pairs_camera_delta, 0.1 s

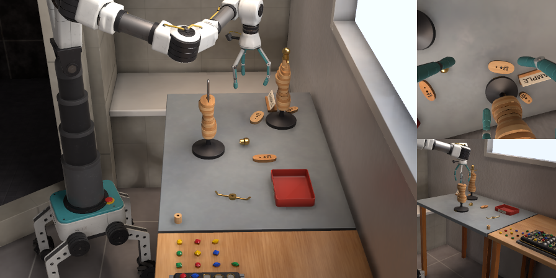R 153 -226 2356, -1 84 54, 73 -36 57, 118, tips 0 -66 200, 57 32 199, -56 33 200. Base. Camera 1285, 0 -84 -54

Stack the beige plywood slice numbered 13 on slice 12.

position x=+5 y=+12 z=+33 rotation rx=+0.0 ry=+15.7 rz=+10.3 grip=+1 thumb thumb_x=+0 thumb_y=-1 thumb_z=+0 index index_x=+0 index_y=+0 index_z=+0 middle middle_x=-1 middle_y=-1 middle_z=+0
